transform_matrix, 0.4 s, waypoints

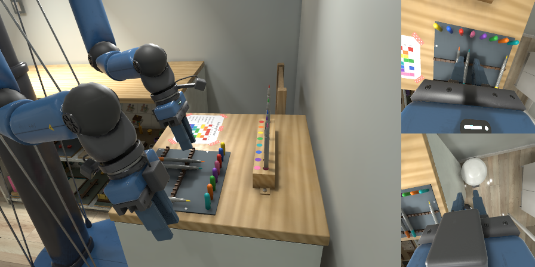R 510 -352 913, 34 0 -94, 0 -100 0, 24. L 467 -59 898, 29 0 -96, 0 -100 0, 22. Base. Camera 676 -674 1273, -24 85 -48, 97 22 -9
right matrix: 0.941 0.000 0.338 0.510 -0.001 -1.000 0.004 -0.352 0.338 -0.004 -0.941 0.913; gripper: 0.024
left matrix: 0.956 -0.001 0.295 0.467 0.001 -1.000 -0.005 -0.059 0.295 0.005 -0.956 0.898; gripper: 0.022
base: 0.000 0.000 0.000

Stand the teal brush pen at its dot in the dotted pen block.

left matrix: 0.993 0.004 -0.122 0.426 0.004 -1.000 0.001 -0.063 -0.122 -0.001 -0.993 0.861
